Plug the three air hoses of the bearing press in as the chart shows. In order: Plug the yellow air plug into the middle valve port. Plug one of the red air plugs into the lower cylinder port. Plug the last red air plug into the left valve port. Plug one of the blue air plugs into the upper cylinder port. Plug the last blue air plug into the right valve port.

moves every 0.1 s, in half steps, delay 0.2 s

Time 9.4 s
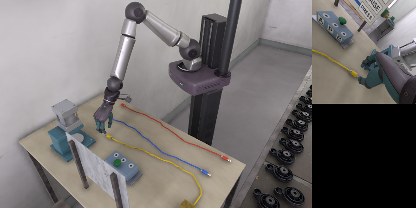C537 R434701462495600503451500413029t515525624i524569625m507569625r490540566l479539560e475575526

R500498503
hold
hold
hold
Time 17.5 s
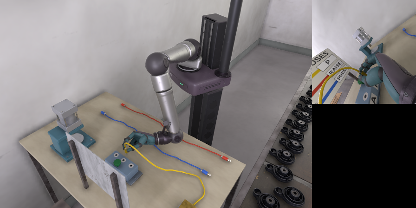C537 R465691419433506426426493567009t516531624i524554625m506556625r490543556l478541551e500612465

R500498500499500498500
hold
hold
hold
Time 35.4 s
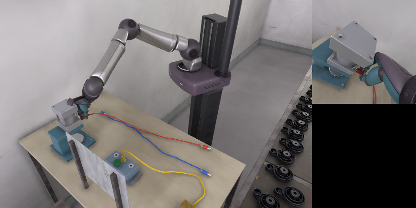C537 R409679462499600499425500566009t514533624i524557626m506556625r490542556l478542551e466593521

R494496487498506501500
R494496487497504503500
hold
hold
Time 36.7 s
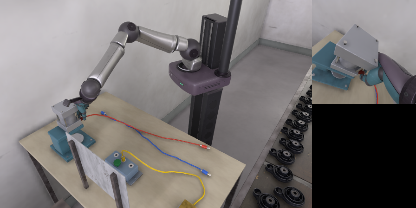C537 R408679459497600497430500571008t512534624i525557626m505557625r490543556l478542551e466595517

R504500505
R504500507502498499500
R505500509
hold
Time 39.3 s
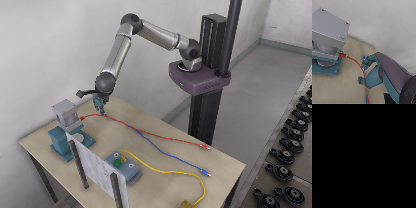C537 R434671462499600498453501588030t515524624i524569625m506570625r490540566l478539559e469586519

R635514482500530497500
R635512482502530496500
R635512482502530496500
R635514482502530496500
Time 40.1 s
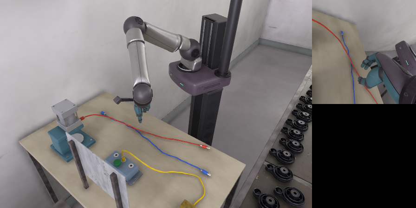C537 R482676454500600499489501599030t515524624i524569625m506570625r490540566l478539559e474586507

R630528484500530497500
R630530484502530496500
R630534484499530496500
R629538485499530496500
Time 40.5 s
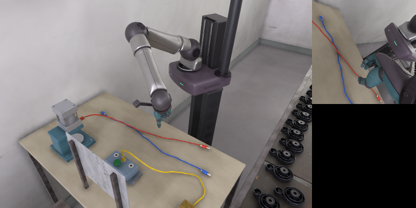C537 R505681451501600498507501600030t515524624i524569625m506570625r490540566l478539559e477589498

R626540485499528496500
R626542485499528496500
R623546484500528497500
R622548486500528497500
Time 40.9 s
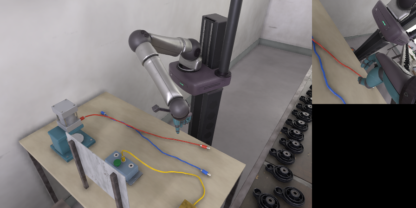C537 R528688448503600498525501597030t515524624i524569625m506570625r490540566l478539559e481595488

R616548485500526497500
R605544487499524496500
R584534491499520496500
R560524493499516498500
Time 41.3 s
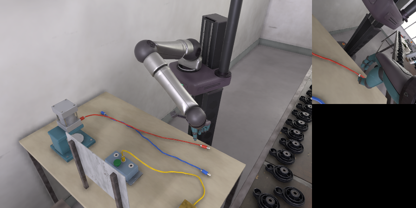C537 R547696445503600498540500592030t515524624i524569625m506570625r490540566l478539559e488602477

R533512498
R514504501
R504500502499500498500
hold
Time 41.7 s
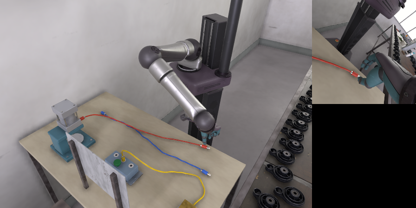C537 R559701443504600498549500587030t515524624i524569625m506570625r490540566l478539559e492606472

hold
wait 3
R492514506500498500500
R485530510500496500500
R482544510500494500500
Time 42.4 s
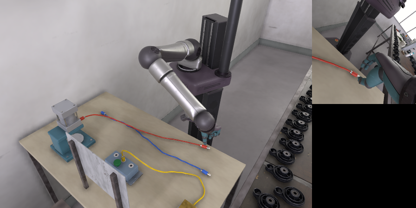C537 R560701443505600498549500587030t515524624i524569625m506570625r490540566l478539559e492606472

R484548509500494500500
R491546508
R495538504
R500524503
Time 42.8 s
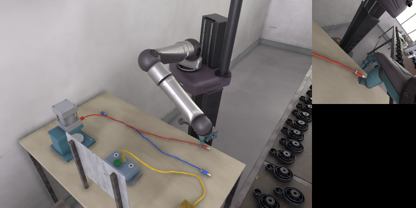C537 R557707444505600498547500588030t515524624i524569625m506570625r490540566l478539559e492610471

hold
hold
hold
R501498504t500505500i500496500m500495500
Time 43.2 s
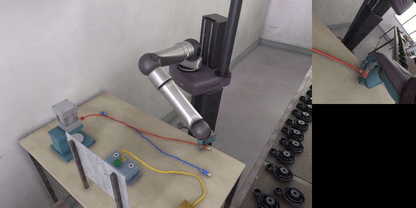C537 R556713444505600498546499589030t515524624i524569625m506570625r490540566l478539559e492614470

R502498506
Rt500505500
Rt500505500i500496500m500495500
Rt500504500m500495500
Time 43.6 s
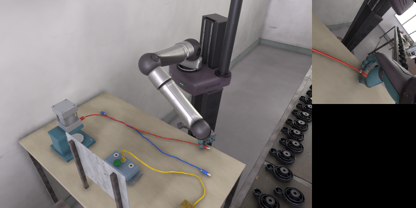C537 R556713445505600498546500589024t515527624i524567625m506566625r490540566l478539559e492613470

Rt500504500i500496500
Rt500504500i500496500m500495500
Rt500500499i500496500m501500500
Rt500499500i500496501
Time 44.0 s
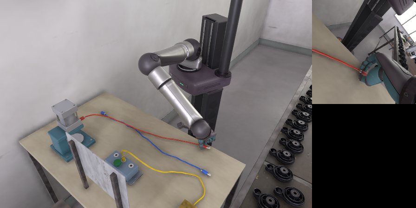C537 R556713445505600498546500589015t515532625i524562625m506561625r490540566l478539559e492613470

Ri500496500m500501499
Ri500495500
Ri500493500
Rt501508498i499497499m500497499r500500499
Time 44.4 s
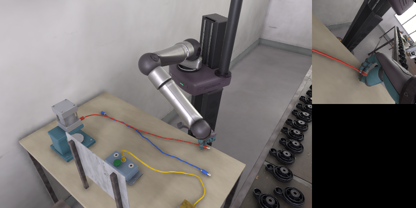C537 R557713445505600498546500589014t515531625i524558626m507561625r490540566l478539559e492613470

Rt501515495i498495497m500494498r500500497l501500497
Rt502519494i498494496m500492497
Ri498492497r500500497
Ri498490496r500500497l501501497
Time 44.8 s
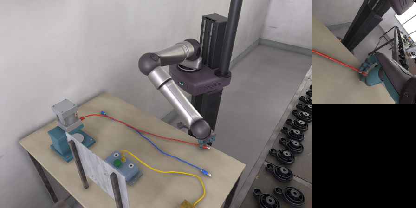C537 R556713445505600498546500589010t515533624i524557626m507560624r490540564l479539558e492613470

hold
Rt502516495m499492497r500500497
Rt502517494r500500497l500500498
Rl500500498
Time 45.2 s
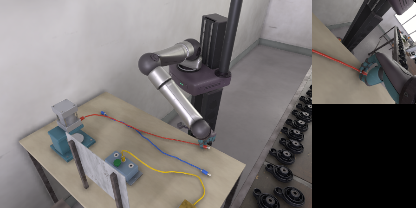C537 R556713445505600498546500589009t515534624i523557625m507560624r490540561l479540555e492613470

Rt502518494r500501497l500500498
Ri498490496l500501498
Rt502519494m499492497
R500494503498500501500t502519493i498489496r499501499
R501476502498496507500m499491496l500501499
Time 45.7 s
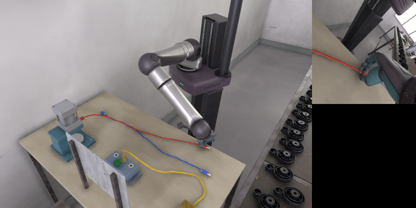C537 R556713445505600498546500589009t515534624i523557625m506559624r491541557l479541552e492613470

R497456500499490514500
R483442496503482521500r500502499
R464440489505476527500
R441452480509472529500
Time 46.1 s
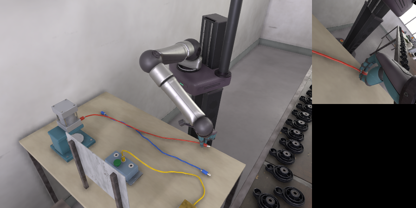C537 R556708444500600497542502591009t515534624i523557626m506559625r490542556l478542551e493610470

R423466471512468529500
R413476469512466529500
R410480469512466529500
R412480470510466531500
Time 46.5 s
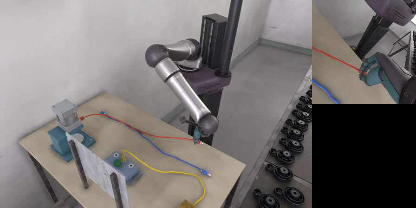C537 R544700440483598501525503597009t515534624i523557626m506559624r490543556l478542551e500603468

R414480470510466533500
R419482472506466535500
R420484474503468537500
R424484475498470538500
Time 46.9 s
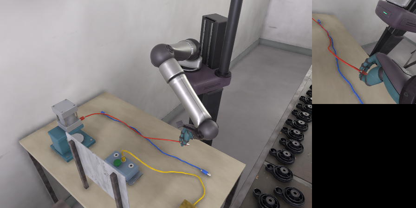C537 R529697435467594502506500600009t515534624i523557626m506559624r490543556l478542551e505601465

R429484479494472539500
R435486482491474539500
R439488484487476540500
R443490485483476538500
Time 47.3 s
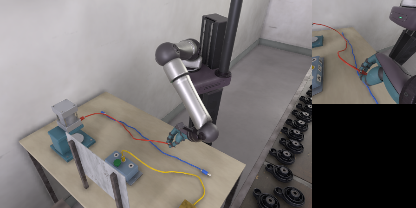C537 R513694429444583493486499599009t515534624i523557626m506559624r490543556l478542551e510599463

R447490487483476538500
R447490487481478537500
R447492487481478537500
R446492489481478537500
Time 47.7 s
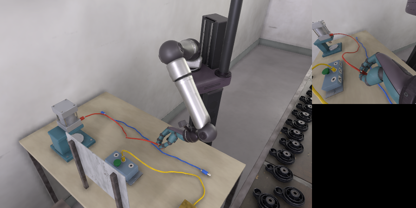C537 R502691426429566476471503596009t515534624i523557626m506559624r490543556l478542551e514597463

R447492487483478538500
R447492487483478538500
R446492486483478538500
R443494483481478537500
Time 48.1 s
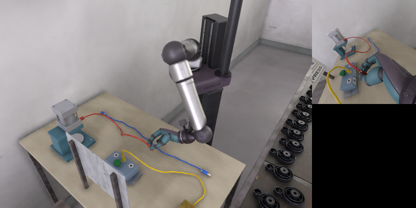C537 R492689422420545460457505590009t515534624i523557626m506559624r490543556l478542551e517597461

R441500477483478538500
R438512464486480536500
R439526453490480532500t501518494i498488495
R449528452495484525500
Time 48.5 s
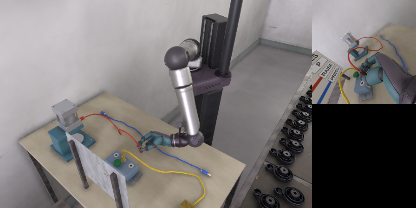C537 R481688417419520445444503583009t515534624i523557626m506559624r490543556l478542551e520601459

R463524463497490518500
R480512480
hold
R498500501
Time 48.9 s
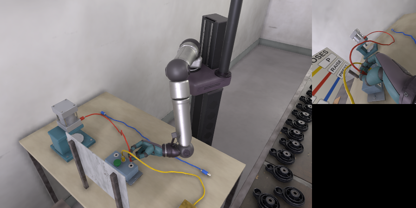C537 R472692409422506438438497578009t515533624i523556625m505559624r490543556l478542551e521613456

hold
hold
hold
hold
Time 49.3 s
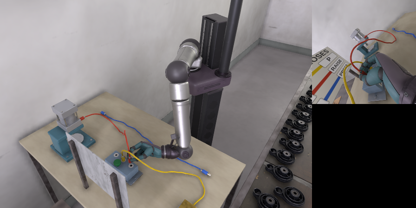C537 R472693408422506438437496578009t515533624i523556625m505559624r490543556l478542551e521615455

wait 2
R501500504t500519493
R501504504497500500500
R501508504
R501510502496500498500
R501508502
R501508502
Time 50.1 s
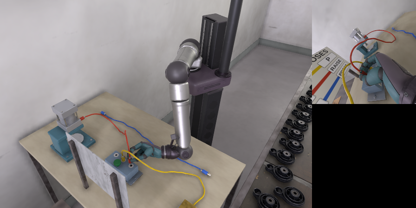C537 R472694409422506438437497578009t514533624i523556625m505559624r490543556l478542551e521616455

R500508503
R500508503
R501508502501498502500
R503510503504498502500
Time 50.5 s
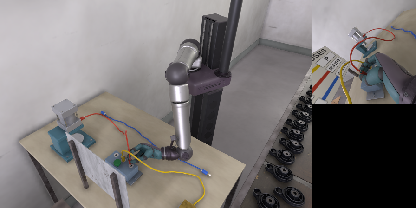C537 R472696408422505438437499578009t514533624i523556625m505559624r490543556l478542551e521617455

R501508502
hold
hold
hold
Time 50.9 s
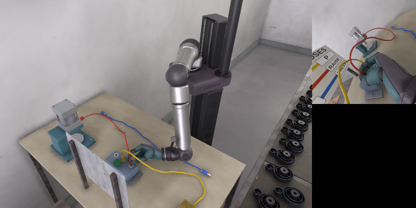C537 R472697408423505437437497577009t515533624i523556625m505559624r490543556l478542551e522619455

R501508502503500500500t501524491i498487495m500489495
R501514502504500502500t501526489i498486494
R503516503507500499500
R503514503509500498500
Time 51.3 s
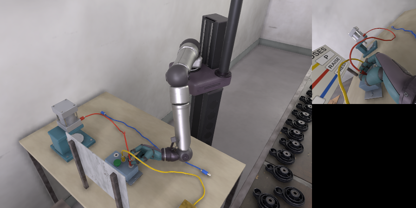C537 R472698408422506437437496577009t515533624i524556625m506558624r490543556l478542551e522619455

R503514503509500498500
R503514503507500499500
Rt497525490i495485494
hold
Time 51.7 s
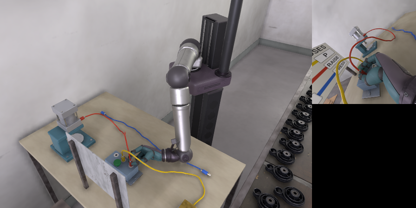C537 R472699408422508438437493577008t518534624i526557625m506558624r490543556l478542551e522621455

hold
hold
Rt497523490i497483493m499488494
R504508502503500497500t499535482i496477489m499483490
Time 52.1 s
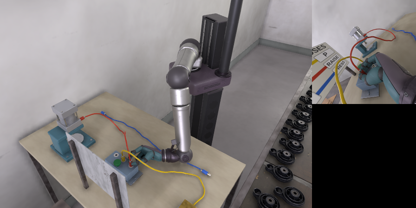C537 R472700408422509438437492577008t517535624i524558626m506559624r490543556l478542551e522621455

R504510502507500499500t501540478i495474487m499480489
R506512500508500501500t501542476i494473486m498479488
R507514502508500501500
R507516502
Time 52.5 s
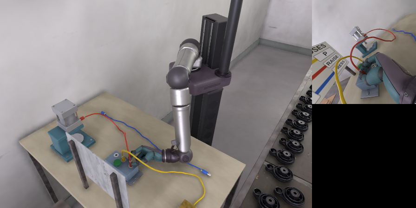C537 R472700408422510438437490577008t517535624i524558626m507558624r490543556l478542551e522622455

R507516502506498498500
Rt499540477
Rt504542474i493474487
R504516502
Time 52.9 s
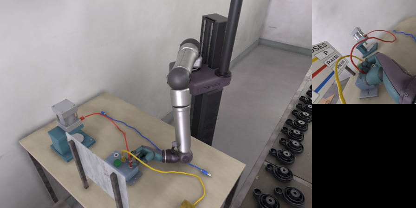C537 R472701408422511438437487577007t519536624i525558626m507558624r490543556l478542551e523623454

hold
hold
hold
R503506503t500536480i493476489m498482491
R501498504t499531485i494479491m499485493
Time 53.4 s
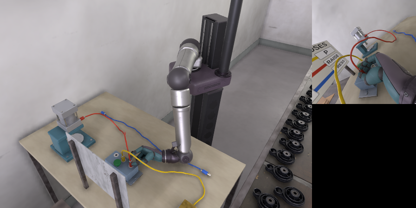C537 R472701408422511438437486577007t521537623i526559626m507558624r490543556l478542551e523623454

R500494503t499528487i494481492m498487494
R501490502t498526488i495483493m495488494
Rt498525489i494485494m497489495
Rt500523490m498490495
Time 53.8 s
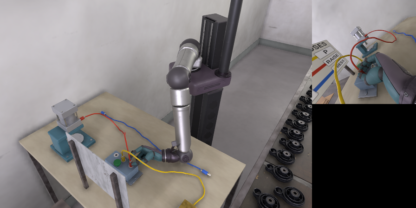C537 R472701408423513438437487576008t520536624i526559626m508558624r490543556l478542551e522622455

Rt501522491i496485495m500490496
Ri496486495
Rt501521492m500491496
Rt500516494i498490496m499493497
R501498502t500506498i500496499m499498499
Rt500499500i501501500m500501500
Rt500497500i500503500m500503500
Rt500495500i500505500m500505500
